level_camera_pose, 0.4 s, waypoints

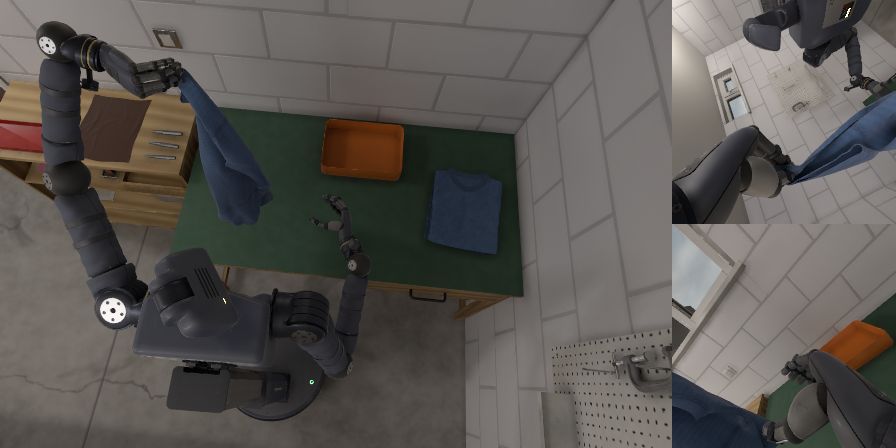R -46 1191 515, -87 9 48, 48 0 88, 70, tips 15 4 124, 21 89 126, 4 89 125, -13 89 122, -28 91 108. L -329 681 596, 89 26 38, -39 0 92, 0, tips 16 -41 124, 22 -52 126, 4 -47 125, -13 -47 121, -27 -49 110. Base. Camera 2361, 0 93 36, 100 0 0
R489798379413509548548500588070t500500500i500500500m500500500r500500500l500500500 L418670399589526538461500592000t500500500i500500500m500500500r500500500l500500500 B500500500

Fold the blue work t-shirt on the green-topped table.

Rl500499500 L417670401577526559439500579000t506459473i496529485m502513492
